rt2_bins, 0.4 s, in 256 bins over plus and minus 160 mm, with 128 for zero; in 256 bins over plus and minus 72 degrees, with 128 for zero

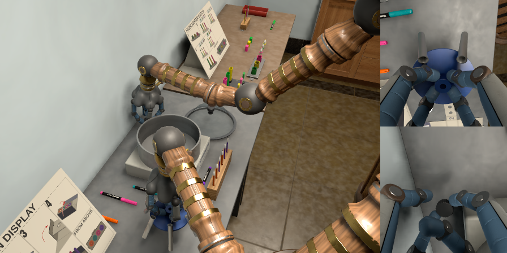R 783 -460 867, 10 -7 -99, -41 91 -10, 0, tips 0 -40 179, 26 0 180, 0 -25 120, -22 0 182. L 584 50 949, 0 0 -100, -90 -43 0, 24, tips 0 21 178, 22 0 178, 0 -23 178, -21 0 178. Base. Camera 454 676 1829, 9 -75 -65, -99 -14 2

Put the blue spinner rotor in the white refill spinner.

0 98 109 181 128 129 133 255 128 128 128 128 128 128 128 128 128 128 128 128 134 98 190 128 128 118 242 128 128 128 128 128 128 128 128 128 128 128 128 128 128 128
